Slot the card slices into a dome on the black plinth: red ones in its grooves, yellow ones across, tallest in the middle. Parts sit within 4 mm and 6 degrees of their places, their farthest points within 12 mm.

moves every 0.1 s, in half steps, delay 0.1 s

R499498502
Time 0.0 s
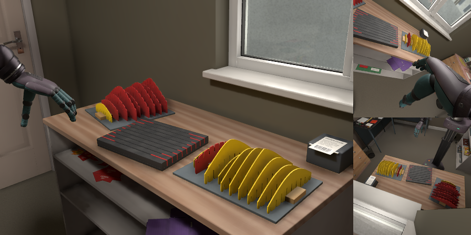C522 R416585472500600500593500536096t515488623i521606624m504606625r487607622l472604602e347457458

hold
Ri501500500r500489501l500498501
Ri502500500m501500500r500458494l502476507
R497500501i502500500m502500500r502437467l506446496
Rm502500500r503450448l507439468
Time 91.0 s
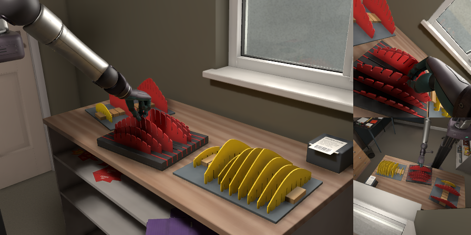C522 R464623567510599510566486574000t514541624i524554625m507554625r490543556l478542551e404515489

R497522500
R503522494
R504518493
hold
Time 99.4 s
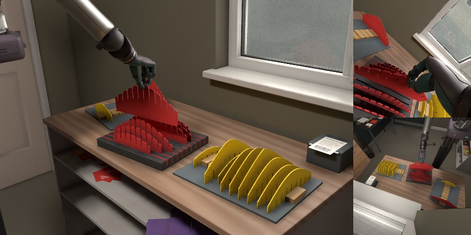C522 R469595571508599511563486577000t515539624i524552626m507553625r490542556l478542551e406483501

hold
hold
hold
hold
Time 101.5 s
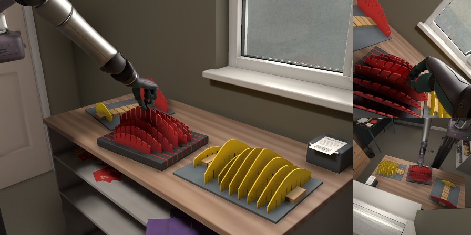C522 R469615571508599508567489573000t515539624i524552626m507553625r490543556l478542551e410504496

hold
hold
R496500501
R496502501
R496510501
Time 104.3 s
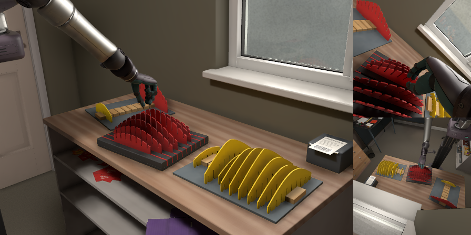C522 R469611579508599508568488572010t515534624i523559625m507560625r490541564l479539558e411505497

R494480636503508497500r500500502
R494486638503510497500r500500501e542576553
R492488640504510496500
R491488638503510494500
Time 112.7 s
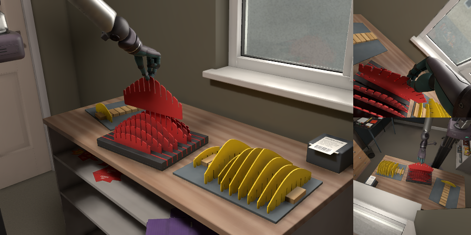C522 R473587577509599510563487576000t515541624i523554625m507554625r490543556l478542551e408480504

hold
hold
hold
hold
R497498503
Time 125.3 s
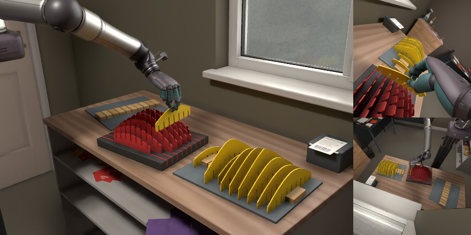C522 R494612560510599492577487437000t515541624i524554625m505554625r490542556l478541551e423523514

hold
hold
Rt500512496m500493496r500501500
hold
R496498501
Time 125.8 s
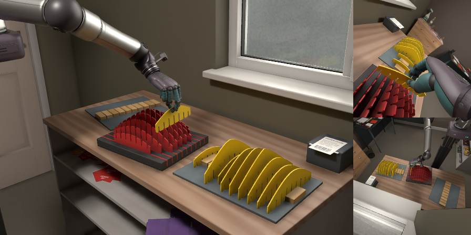C522 R494613560510599492577487437000t515541624i524554625m506554625r490542556l478541551e423524514

hold
hold
hold
R496502501501500501500
R494510500501498504500
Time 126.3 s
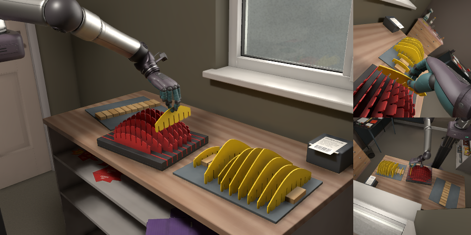C522 R494613560510599492577487437000t514541624i524554625m506554625r490543556l478541551e423524514

R493518498503498506500
R493528498504498507500
R494538500503498506500
R496544501
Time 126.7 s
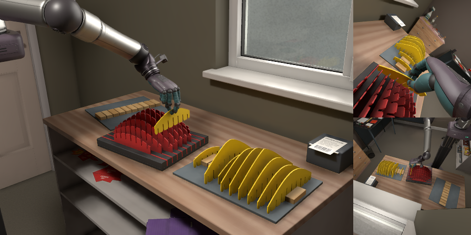C522 R493616560507599493578490438000t514541624i524554625m506554625r490543556l478541551e423525514

R497546500
R497544500e498530507
R496538498e498530507
R497530500
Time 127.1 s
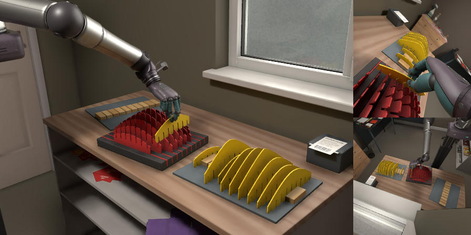C522 R493623560506600493578491438000t514541624i523554625m506554625r490543556l478541551e423529516

hold
hold
hold
hold
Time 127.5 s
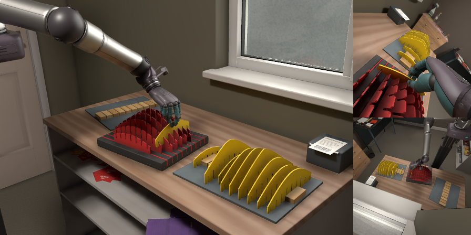C522 R493627560506600493578491438000t514540624i523554625m506554625r490543556l478541551e423532516

Rt501506498i499497499m500497499
R499496501t500501500i500499500m500499500
R499494501t500498500i500502500m500502500
R499490501t500496500i500504500m500504500
R497474500
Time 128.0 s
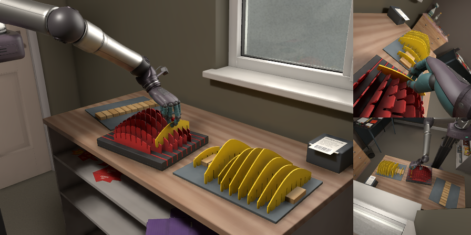C522 R493627560506600493578492438002t514538624i524555625m506555625r490543556l478541551e423532516

R497458497i500502500m500502500
R500462483501502499500t500498500m500501500r500500503l500499501
R504478472503504497500r500499504l501498505
R504498472t501499500i500501500m500501500r500498507
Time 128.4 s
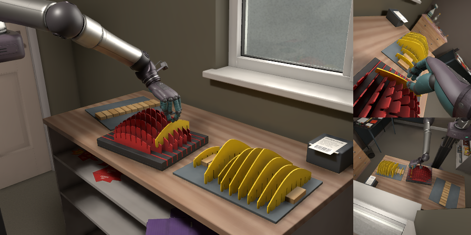C522 R493621559506600494578491438007t514535624i523558625m506558625r490543558l478541551e423528515

R499510484
R499524496r500500503l500500502e498522504
R497532500r500500502l500500502e500530508
R497540500r500500502
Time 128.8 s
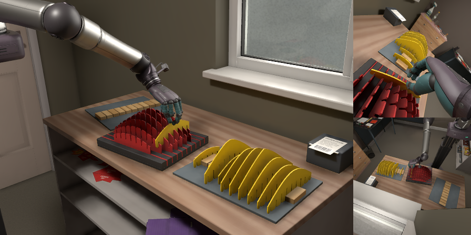C522 R494624556507600495577491437009t514535624i523559625m506559625r490541563l479539556e422529513

R496542501l500500502
R497534500r500499501
Rt503498501r500499501l500500502
R500520500t503496501
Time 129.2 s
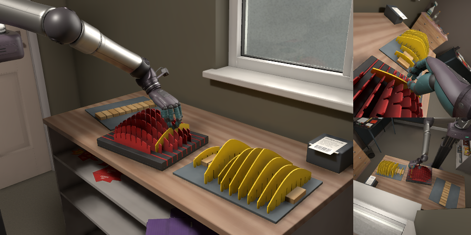C522 R494628556507600495577492437007t514537623i523559625m506559625r490541565l478539559e422532514

Rt502496501l501500501
Rt501497501
hold
R496498498
R496488498t500497501
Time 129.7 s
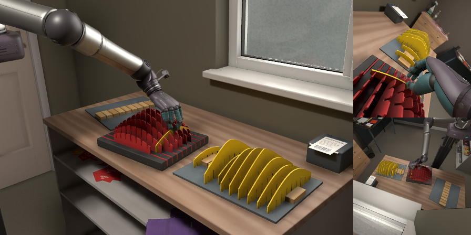C522 R494629556507600495577492437008t516535624i523559625m506559625r490540566l479539560e422533515

R497470500
R497446500
R497436500t499501500e498464483
R497442500e498470486
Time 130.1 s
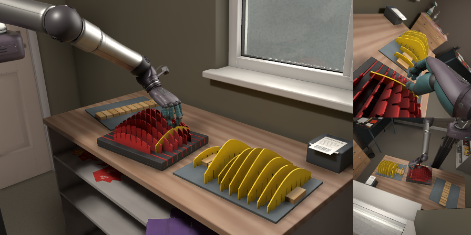C522 R494624556507600495577491437011t516533625i523559625m506559625r490540566l479539560e422530514

R497460500
hold
hold
hold
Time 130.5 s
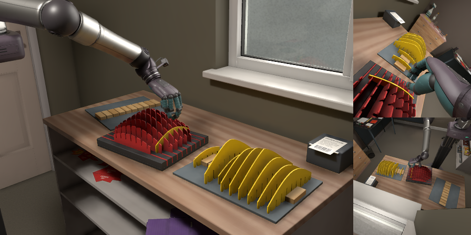C522 R494618556507600495577491437010t515534625i523559625m506559625r490540566l479539560e422526512

hold
B500498500
B500492500
B500482500
B500472500
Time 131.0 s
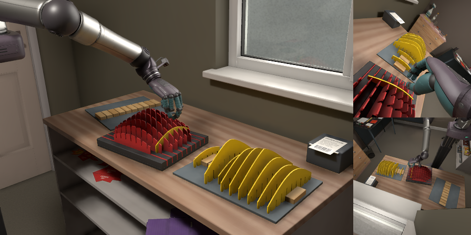C522 R495618555507600495577491437010t515534625i523559625m506559625r490540566l479539560e422526511

B500463500
B500455500
B500448500
B499442500
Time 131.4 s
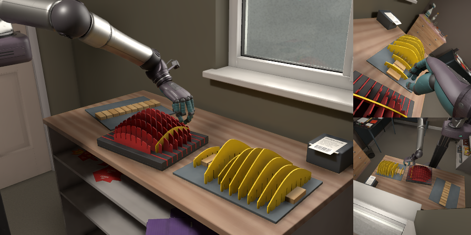C522 R506618543507600495577491437010t515534625i523559625m506559625r490540566l479539560e432526500

B499438500
B500434500
B500433500
B500432500
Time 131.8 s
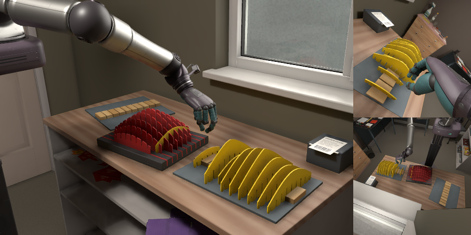C522 R524618522507600495577491437010t515534625i523559625m506559625r490540566l479539560e449526481

B500433500
B500435500
B499439501
B499443501
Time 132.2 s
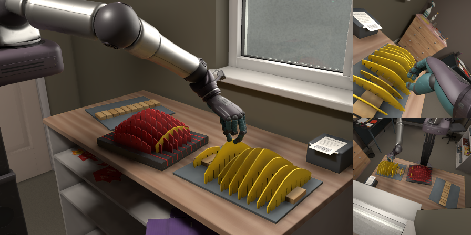C522 R543618501507600495577492437010t515534625i523559625m506559625r490540566l479539560e468526460

B500449500
B500457499
B500465500
B500474500
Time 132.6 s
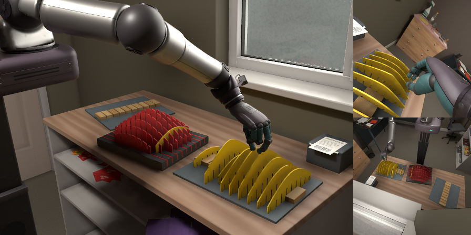C522 R556618486507600495577492437010t515534625i523559625m506559625r490540566l479539560e482526443

B500483500
hold
hold
hold
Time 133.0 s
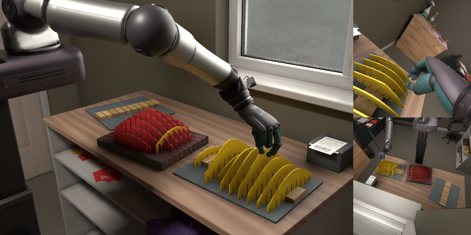C522 R560618482507600495577492437010t515534625i523559625m506559625r490540566l479539560e488526437

R499488501 B500499500
R500478503499502499500
R501466518496504496500
R500462538493506493500
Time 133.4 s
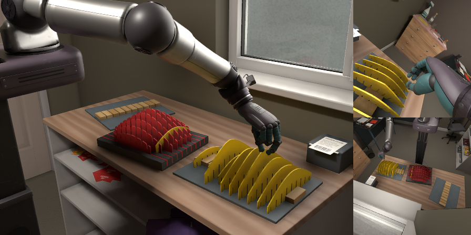C522 R560616482507600494576491436010t515534625i523559625m506559625r490540566l479539560e488525437

R501470565489510488500
R504488579485512484500
R504514574485512484500e533534590
R503534558488510487500e522544578
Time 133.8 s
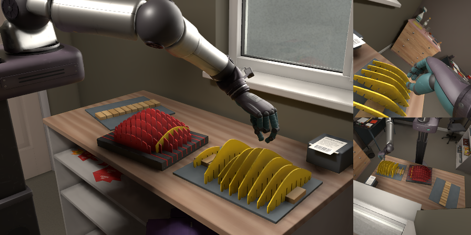C522 R561612492513598487572482433010t515534625i523559625m506559625r490540566l479539560e492524446

R499540534
R498534516
R497522506
hold
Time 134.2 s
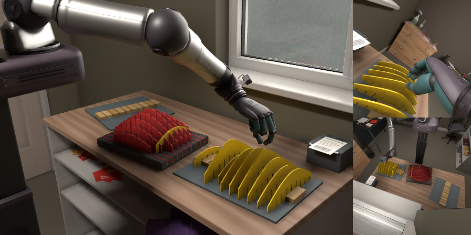C522 R562618498517597483569476431010t515534625i523559625m506559625r490540566l479539560e495530456

hold
hold
hold
R499510499
R499522499501502499500
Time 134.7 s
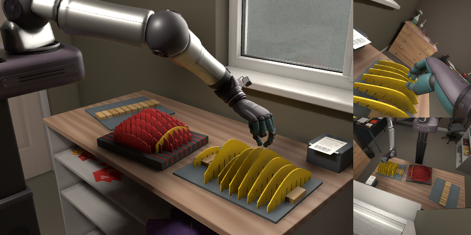C522 R562619498517597483569476432010t515534625i523559625m506559625r490540566l479539560e495531457

R499532499
R499534499t500506499i500496500m500496500
R499526499
Rt500506500i500496500m500496500
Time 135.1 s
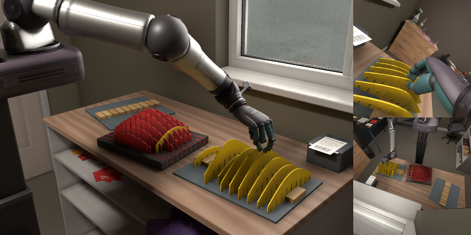C522 R562624498517597483568476431005t515537624i523557625m506557625r490540566l479539560e495534458

Ri500496500m500495500
R497500500t500498500i500497500m501500500
Rt501504498i500499499m500498499l500500499
Rt501511495i499497498m500497497r500500497l500500497
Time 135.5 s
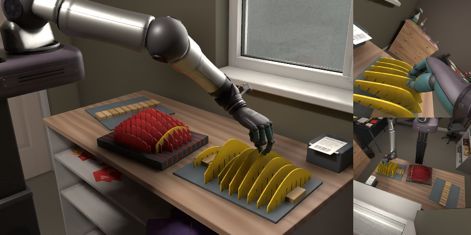C522 R562625498517597483568476431001t515538625i524554626m507555626r490540566l479539560e495535459

Rt501515495i499496498m499494497
Ri499494498r500500497l501500497
R497490500t501511496r500500497l501501498
R497476500r500500497l501501498
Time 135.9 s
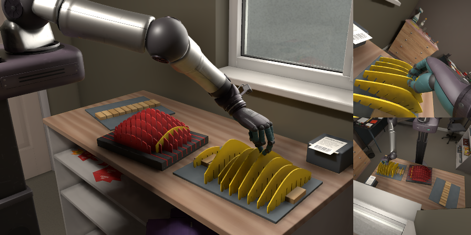C522 R562626498517597483568476431000t515541624i524555625m506555625r490540563l479539556e495535459

R497450500r500500497l500500498e502474484
R499416499e503454477
R497388500i498494498r500500497l500500498e502438470
R497370500e502430473
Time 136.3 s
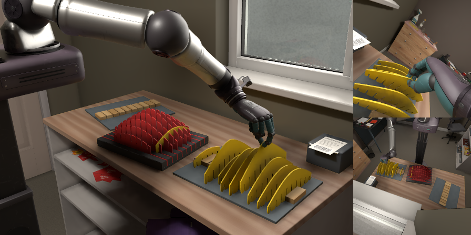C522 R562617498517597483568476431000t515541624i524554625m506555625r491540559l479540554e495531457

R487370510
R468380525499498501500r499501499l500501498
R445398547500498503500
R423418564e505462514
